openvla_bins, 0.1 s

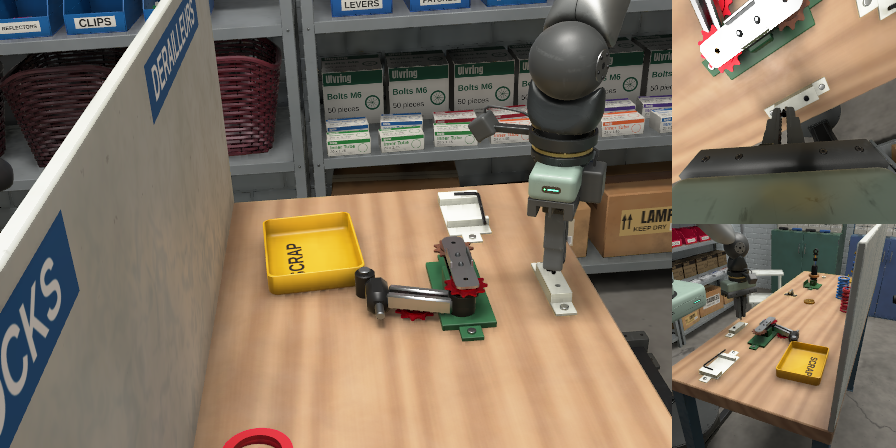R 244 35 938, 6 89 46, 39 -44 81, 7. Camera 529, -6 -89 -46

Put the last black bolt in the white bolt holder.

129 131 130 128 131 130 0
